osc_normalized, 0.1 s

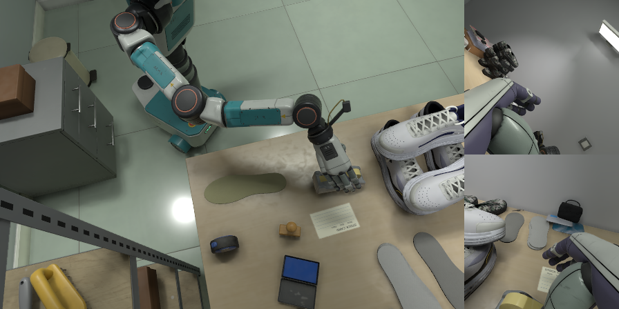R 868 -207 117, 42 27 -87, 67 -74 9, 93, tips 15 -9 122, 21 104 119, 4 105 123, -13 102 121, -29 98 100. L 490 165 390, 23 -96 17, -97 -24 -1, 93, tips 15 10 122, 21 -103 119, 4 -105 123, -13 -106 119, -28 -101 98. Camera 826 -614 937, -29 30 -91, 83 55 -8

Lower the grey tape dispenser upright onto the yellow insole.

[-0.002, -0.001, -0.030, 0.000, 0.000, 0.000, -0.96, 0.000, 0.022, 0.000, 0.000, -0.019, 0.006, 0.000, -0.025, 0.000, 0.000, -0.023, -0.002, -0.002, -0.008, 0.006, 0.000, 0.000, 0.000, 0.000, 0.000, 0.000, -1.00, 0.000, 0.000, 0.000, 0.000, 0.000, 0.000, 0.000, 0.000, 0.000, 0.000, 0.000, 0.000, 0.000, 0.000, 0.000]
